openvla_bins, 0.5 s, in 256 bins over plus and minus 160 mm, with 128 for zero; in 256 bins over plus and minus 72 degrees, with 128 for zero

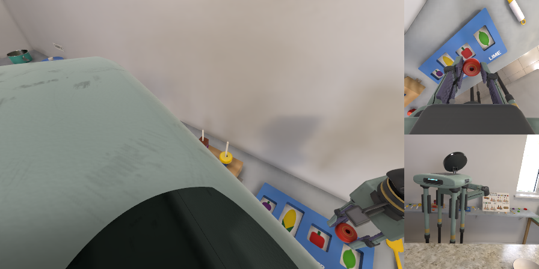R 316 208 389, 0 71 70, 25 68 -69, 36. Base. Camera 551, 0 -71 -70

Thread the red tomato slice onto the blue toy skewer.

73 59 160 128 124 124 0 128 128 128
